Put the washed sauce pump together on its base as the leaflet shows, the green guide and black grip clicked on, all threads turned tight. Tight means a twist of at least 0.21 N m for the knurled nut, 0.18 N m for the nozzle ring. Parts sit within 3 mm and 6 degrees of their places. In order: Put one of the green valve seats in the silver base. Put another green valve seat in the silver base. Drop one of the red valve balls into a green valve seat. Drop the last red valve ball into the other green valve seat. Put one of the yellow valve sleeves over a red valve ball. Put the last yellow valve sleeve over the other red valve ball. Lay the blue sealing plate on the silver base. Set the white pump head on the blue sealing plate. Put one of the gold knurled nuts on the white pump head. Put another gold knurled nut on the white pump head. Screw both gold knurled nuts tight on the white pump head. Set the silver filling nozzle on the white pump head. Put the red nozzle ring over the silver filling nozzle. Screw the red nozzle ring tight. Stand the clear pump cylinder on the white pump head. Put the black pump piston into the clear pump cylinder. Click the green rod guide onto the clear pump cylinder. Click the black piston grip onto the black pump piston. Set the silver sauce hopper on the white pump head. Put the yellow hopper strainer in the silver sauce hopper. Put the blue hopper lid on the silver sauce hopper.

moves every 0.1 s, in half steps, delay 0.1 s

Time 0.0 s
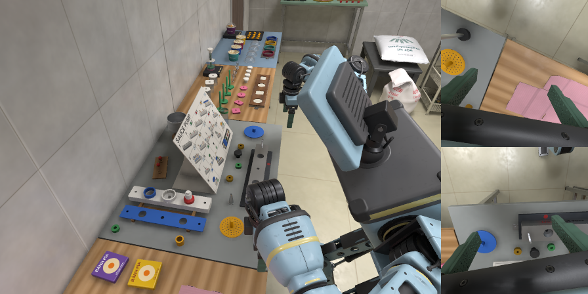C540 R569682509500600499497499400110e639640538 L524682355500600499497499400110e553639284

hold
R500496500 L500496500
R500484500e500488500 L500484500e492510502
R500470500e500476502 L500468500e488512503
R500458500500500502500e500470504 L500456500500500502500e490500505
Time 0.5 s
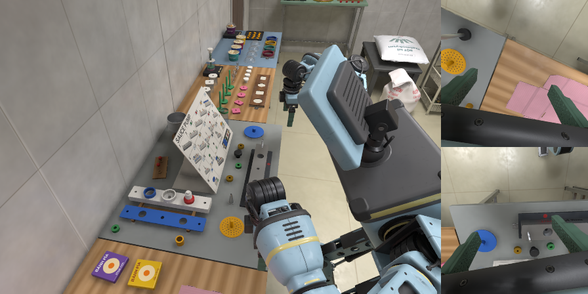C540 R569679509500600499497499400110e639637538 L524678355500600500497500400110e551641284

R500448500e498466504 L500448500e492488506
R502450500e496466504 L502452500e495482508
R500458500e496466504 L500458500e498478506
R500464500e498466504 L500462500e500474504
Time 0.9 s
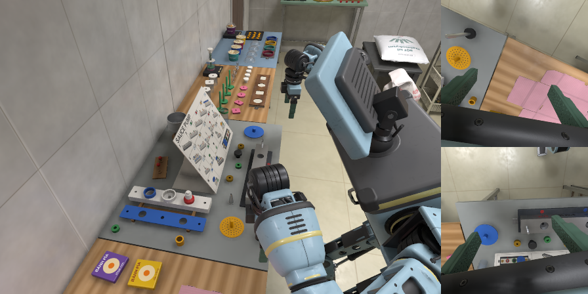C540 R569669509499600499497499400110e639632539 L524669355499600500497500400110e550638286

R500460500e498466504 L500458500e502472506
R500462500e498468504 L500462498e502472504
R500464500500500502500e498472504 L500464500e502476504
R500462500e498472506 L500462500500500502500e502474506
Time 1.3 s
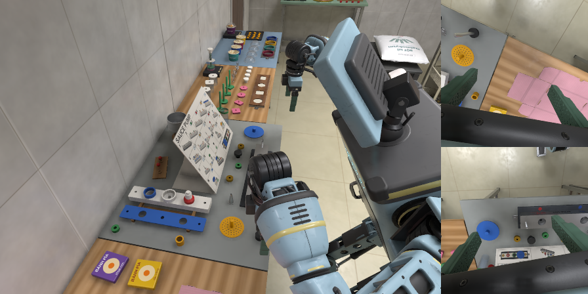C540 R569660509499600499497499400110e638623540 L524659355499600500497500400110e551631287

R500460500e496466506 L500458500e506470506
R500458500e494462506 L500458500e506468508
R500458500500500498500e492464506 L500460500e509470509
R500466500e492466506 L500470500500500498500e511476509
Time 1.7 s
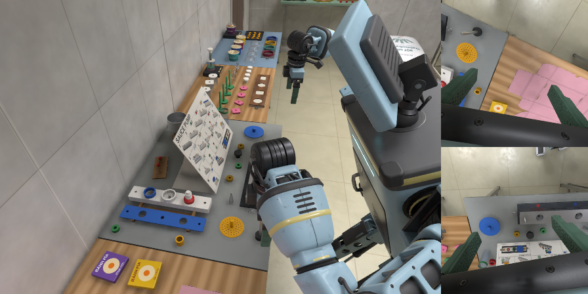C540 R569652509498600499497499400110e637618541 L524651355498600500497500400110e552626288

R498484500500500498500e496472504 L498488500500500496500e508488507
R498498500500500498500e496486502 L498502500e502506506
R498504500e496498500 Le498514504
hold
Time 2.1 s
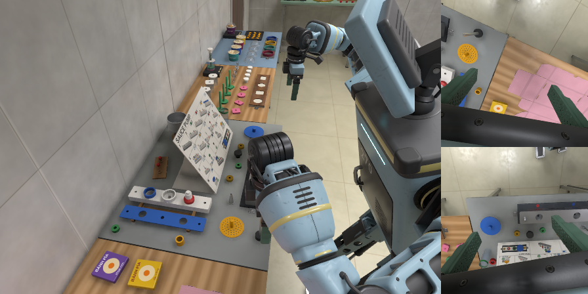C540 R569649509500600499497499400110e636612542 L524649355500600500497500400110e553623290

L500496500
hold
L500494500500500500460
L500482500500500500460e502478498
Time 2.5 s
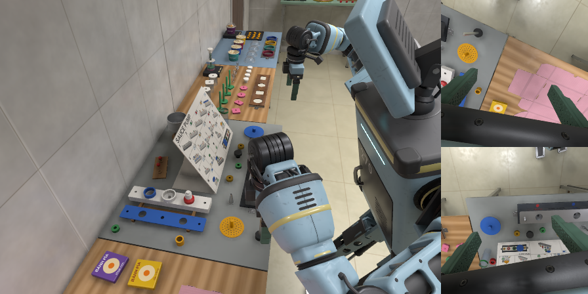C540 R569649509500600499497499400110e636612542 L524649355500600500497500400110e553624290

L500470500500500500460e506460496
L502464500500500500460e508456496
L502466500500500500470e508458498
L500482500e504474500
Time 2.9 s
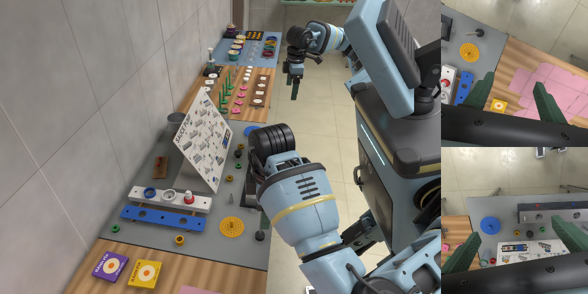C540 R569649509500600499497499400110e636612542 L524643355500600500497500400054e554618289

L500492500
hold
L500498500
hold
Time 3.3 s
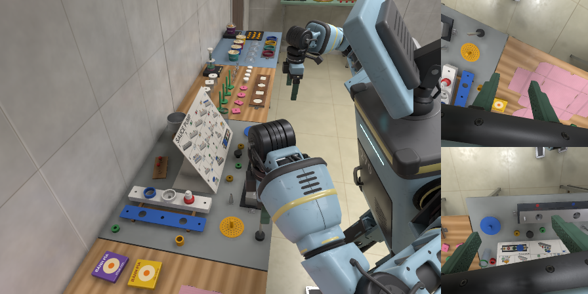C540 R569649509500600499497499400110e636612542 L524641355500600499497499400046e554614289

hold
B501500499
B507498491
B517493478
B528488464
B539484451
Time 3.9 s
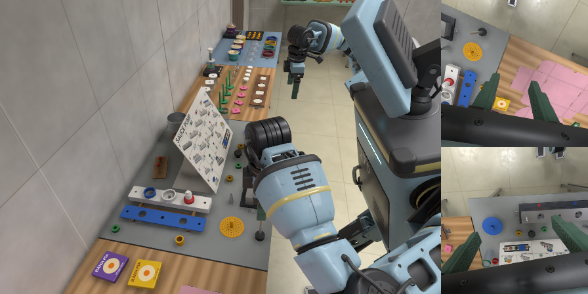C540 R570648511500600500494500400110e637612543 L521641359500600500494500400046e548614293

B547481440
B553477432
B556475427
B557475426
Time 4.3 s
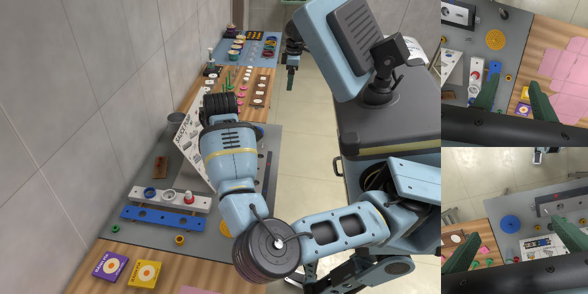C540 R571649530500600500477499403110e643612550 L496642388500600500477500403046e513614319

B556476427
B552478433
B546480440
B538484450
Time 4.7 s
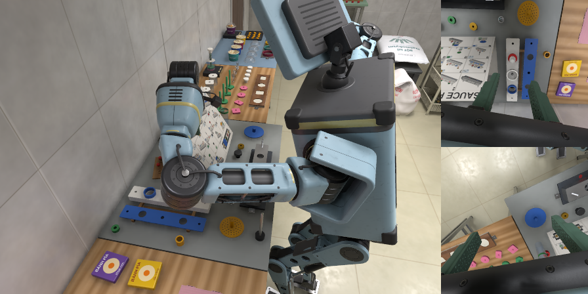C540 R578649556500600499455499411110e655612558 L472642436500600499455499411046e469614368

B528488463
B517493477
hold
hold
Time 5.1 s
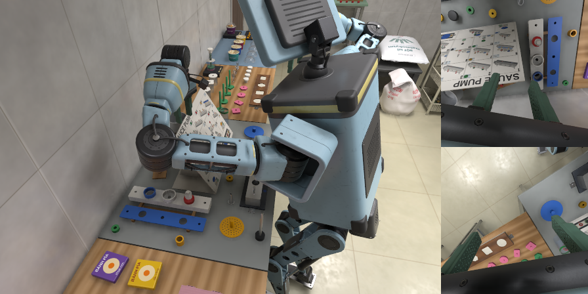C540 R584649566500600499446499416110e659612560 L466642457500600499446499416046e459614385

hold
hold
hold
hold
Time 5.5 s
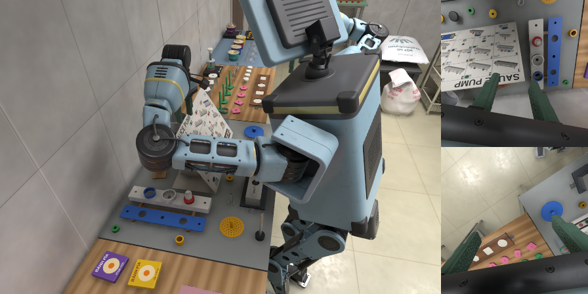C540 R584649565499600500446499416110e659612559 L467641455500600500446499416046e460614384

hold
hold
hold
hold
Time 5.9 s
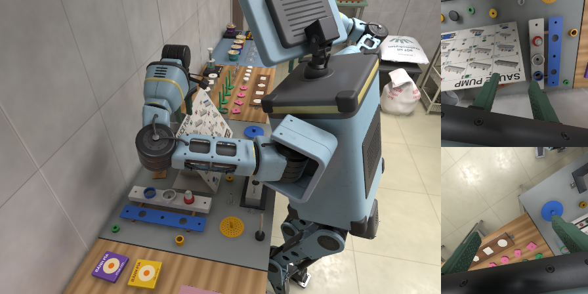C540 R584649565500600499446499416110e659612559 L467641456500600499446499416046e460614384

L479522487500500502500e502496474
L460544472502500504500e505496448
L445560459504502504500e506506437
L439566456504502504500e506520437
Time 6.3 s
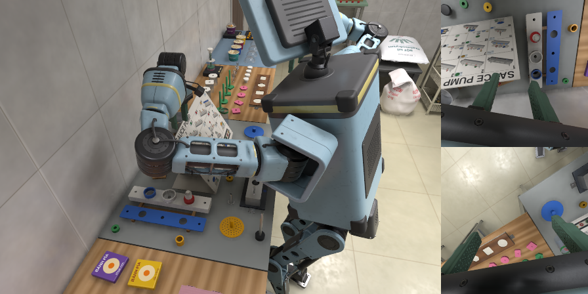C540 R584649565500600499446499416110e659612559 L461648452498600500446499416046e460614379

L435570456
L435570456502500504500
L435568456502502506500
L437568454504502506500
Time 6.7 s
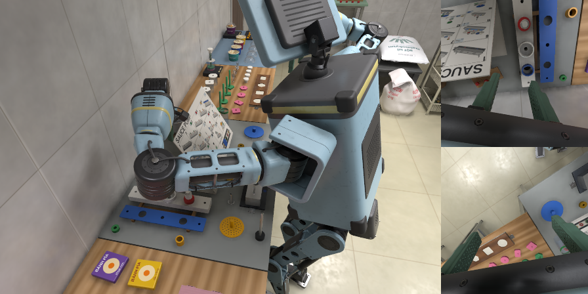C540 R584649565499600499446499416110e659613559 L446665441495600503445500417046e462622364

L437570454504500506500
L435570454502500506500
L435570456502502506500
L435570456504502506500
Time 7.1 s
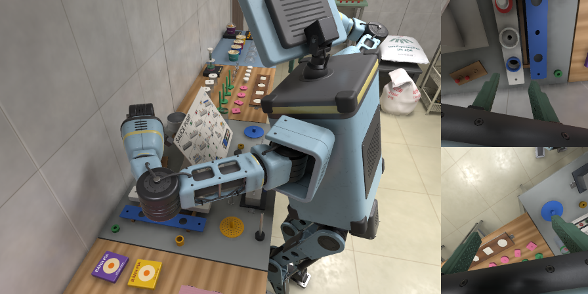C540 R584649565499600499446499416110e659613559 L432680431492600505444500417046e465629356

L437570456
L437568456502500506500
L435570456502502506500
L435570454504502506500
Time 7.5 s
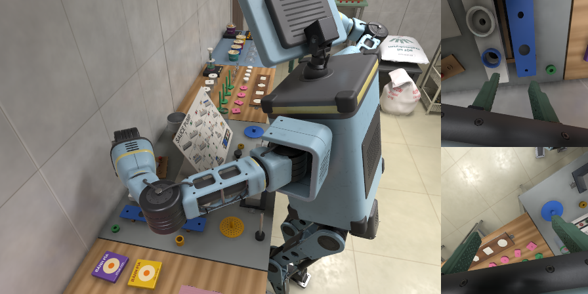C540 R584649565500600499446499416110e659613559 L420693423489599507443500418046e466633353

L437568454504500506500
L437568454502500506500
L437568458502502506500
L439566460504502504500e495520518
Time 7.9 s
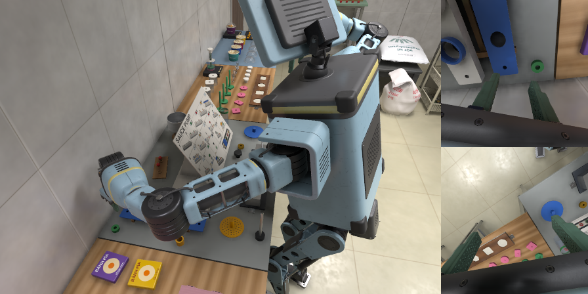C540 R584649565500600499446499416110e659613559 L404710412485598510442500418046e467640353

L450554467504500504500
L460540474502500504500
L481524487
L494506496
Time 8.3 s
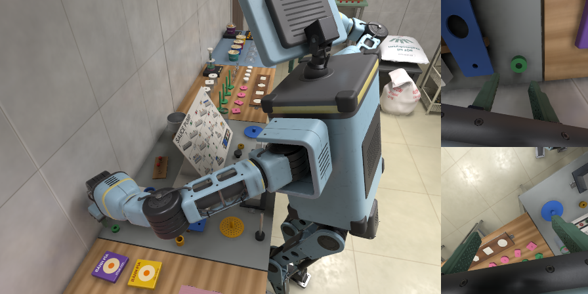C540 R584649565500600499446499416110e659612559 L396719406484598512442500419046e466643356

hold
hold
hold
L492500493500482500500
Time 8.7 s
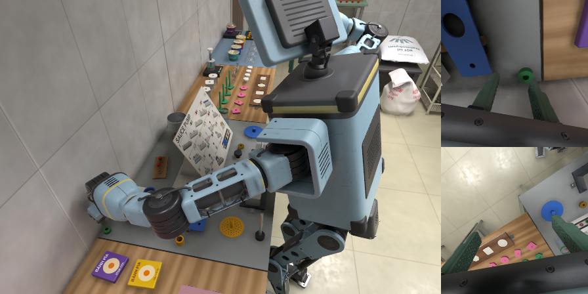C540 R584649565500600499446499416110e659612559 L396719406483598512442500419046e466643357

L483500487500466500500
L481500487500464500500
L485500491500470500500
L492500495500482502500
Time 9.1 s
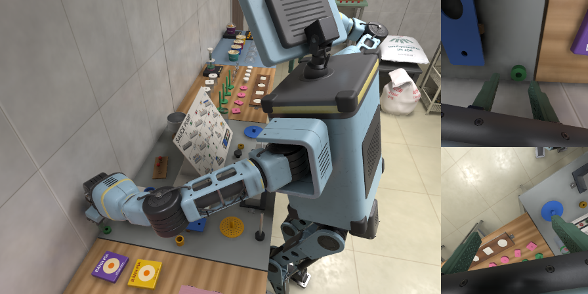C540 R584649565500600499446499416110e659612559 L393719404481598508461500408046e465644358

hold
hold
hold
L494524498
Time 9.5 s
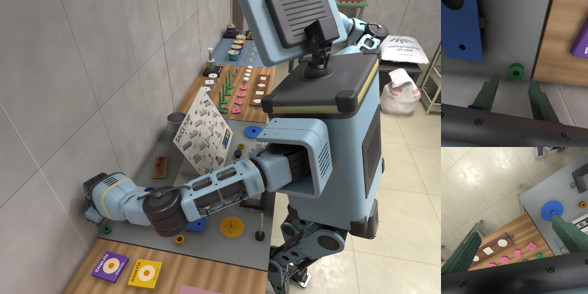C540 R584649565500600499446499416110e659612559 L392719403480598507465500406046e465644358

L492544497
L494548498500500498500
L496536500
L500522500
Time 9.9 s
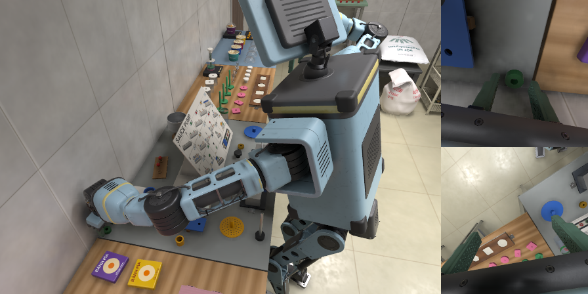C540 R584649565500600499446499416110e659612559 L391728403481598507465500406046e465648362

hold
hold
L500498500500500500475
hold
